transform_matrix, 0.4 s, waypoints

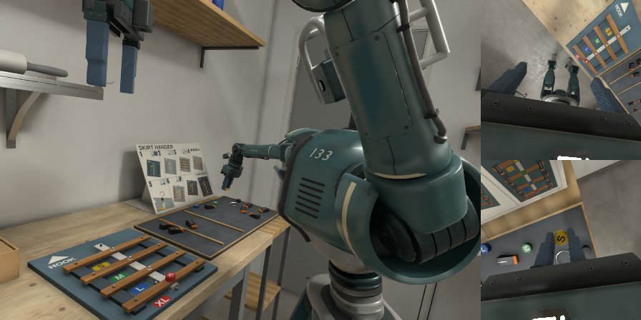R 225 -813 78, 20 -19 -96, -68 -74 0, 22. L 467 112 454, 0 0 -100, 0 -100 0, 110. Base. Camera 317 542 425, -11 -98 -15, -99 9 13
right matrix: 0.709 -0.676 0.201 0.225 -0.649 -0.737 -0.190 -0.813 0.276 0.004 -0.961 0.078; gripper: 0.022
left matrix: 1.000 0.002 0.000 0.467 0.002 -1.000 0.000 0.112 0.000 0.000 -1.000 0.454; gripper: 0.110
base: 0.000 0.000 0.000

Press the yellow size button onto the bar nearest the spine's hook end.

right matrix: 0.579 -0.798 0.167 0.290 -0.765 -0.602 -0.228 -0.691 0.282 0.004 -0.959 0.101; gripper: 0.014
left matrix: 1.000 0.001 0.000 0.467 0.001 -1.000 -0.001 0.112 0.000 0.001 -1.000 0.454
